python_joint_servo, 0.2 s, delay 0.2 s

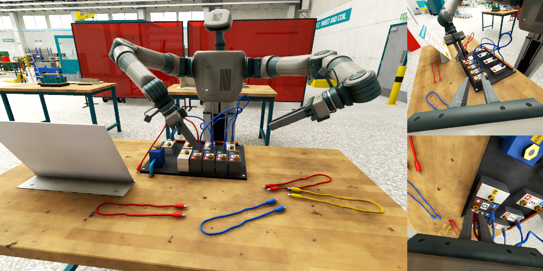R joints 105 26 -123 83 -38 51 108, 661 -46 986, -12 53 -84, -97 -23 0, 13. L joints 98 33 -114 44 -16 97 76, 705 236 1101, -31 -78 -54, -93 36 2, 34. Torso joints 731. Base. Camera 1429 88 1327, -93 -12 -36, -13 99 0
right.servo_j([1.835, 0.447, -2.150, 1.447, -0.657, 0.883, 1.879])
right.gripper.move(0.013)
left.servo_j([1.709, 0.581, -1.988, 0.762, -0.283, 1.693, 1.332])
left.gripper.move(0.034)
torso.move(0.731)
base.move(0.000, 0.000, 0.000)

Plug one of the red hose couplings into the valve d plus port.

right.servo_j([1.834, 0.448, -2.152, 1.449, -0.659, 0.880, 1.879])
right.gripper.move(0.000)
left.servo_j([1.710, 0.582, -1.988, 0.764, -0.283, 1.691, 1.332])
